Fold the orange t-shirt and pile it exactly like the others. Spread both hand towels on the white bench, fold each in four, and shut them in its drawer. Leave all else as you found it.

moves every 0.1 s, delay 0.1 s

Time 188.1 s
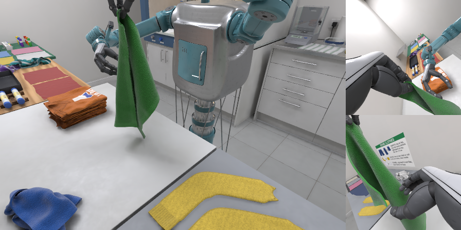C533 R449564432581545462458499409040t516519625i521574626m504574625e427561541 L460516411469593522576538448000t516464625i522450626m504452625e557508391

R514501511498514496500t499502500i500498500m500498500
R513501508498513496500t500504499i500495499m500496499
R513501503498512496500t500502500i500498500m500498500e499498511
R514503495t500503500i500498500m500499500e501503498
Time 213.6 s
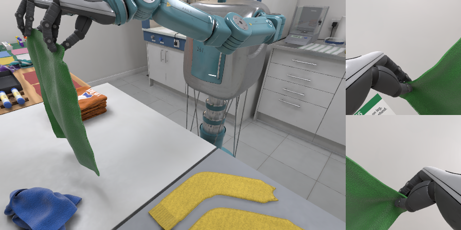C533 R397528402458574448454433442000t514536625i521550625m504549626e453521508 L435528361445574461560567543000t514464625i522451625m504451626e541532413

hold
hold
hold
hold
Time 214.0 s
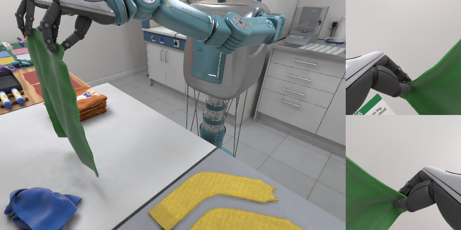C533 R397528402458574448454433442000t514536625i521550625m504549626e453521508 L435528361445574461560567543000t514464625i522451625m504451626e541532413

hold
R500499501
hold
hold
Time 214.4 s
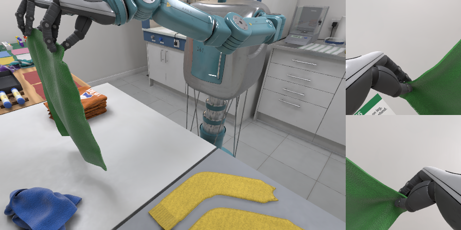C533 R397528402458574448454433442000t514536625i521550625m504549626e453521508 L435528361445574461560567543000t514464625i522451625m504451626e541532413

hold
hold
hold
hold
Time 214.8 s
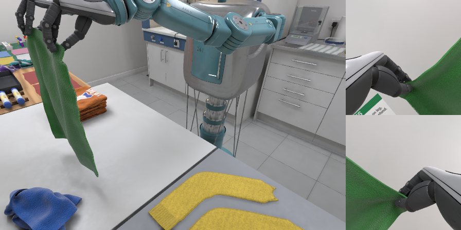C533 R397528402458574448454433442000t514536625i521550625m504549626e452521508 L435528361445574461560567543000t514464625i522451625m504451626e541532413

hold
hold
hold
hold
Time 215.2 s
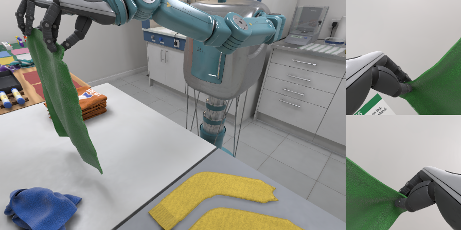C533 R397528402458574448454433442000t514536625i521550625m504549626e452521508 L435528361445574461560567543000t514464625i522451625m504451626e541532413

hold
R502510502 L502510502
R504520503 L504520504
R505525504 L505525504
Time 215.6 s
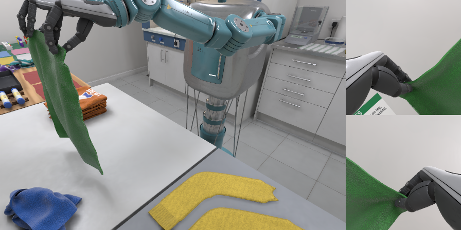C533 R397530403458574448453433442000t514536625i521550625m504549626e452522509 L436530362445574461560567543000t514464625i522451625m504451626e541534412

R506523505e490508512 L506523505
R507521507501500500500 L507522506
R508521508 L508521508501500499500
R509521509501500499500 L509520509
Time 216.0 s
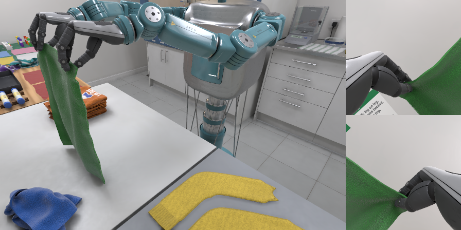C533 R400540405458574448454433442000t514536625i521550625m504549626e448526514 L438540364445574461560567543000t514464625i522451625m504451626e546543409

R510520510 L510520510501500499500
R511520511501500499500 L512520511501500499500
R513519512501500499500 L513520511501500498500e516516493
R514519513501500499500 L514520513e516515493
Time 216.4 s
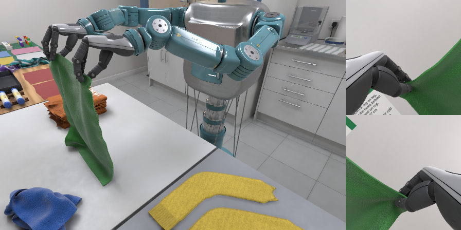C533 R404548409459575449453434441000t514536625i521550625m504549626e444531520 L443548368446575462561566544000t514464625i522451625m504451626e551552406

R515519514501500499500 L514520514
R515520515 L515520515501500499500
R516520516501500499500 L516520515
R517521516502500499500e495507515 L517520516501500499500
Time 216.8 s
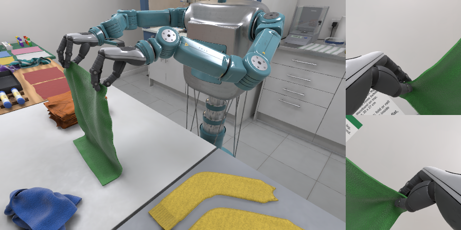C533 R411557415460576450452435441000t514536625i521550625m504549626e441536526 L449557374448577463562564545000t514464625i522451625m504451626e558559404

R518520516e496506513 L518520517501500498500
R518521517501500499500e496508514 L518520517
R517521517501500499500 L517522517501500499500
R517522516502499499500 L516523516501500499500
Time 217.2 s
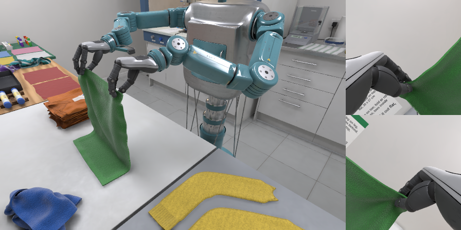C533 R418565422461578451451437440000t514536625i521550625m504549626e439539533 L457565381449578463563563545000t514464625i522451625m504451626e565566403

R516523516 L516522516501500498500
R516524516501500499500 L517523516501501498500
R516523516501500499500 L517524516
R517523515502499499500 L516524515501501499500e517512502
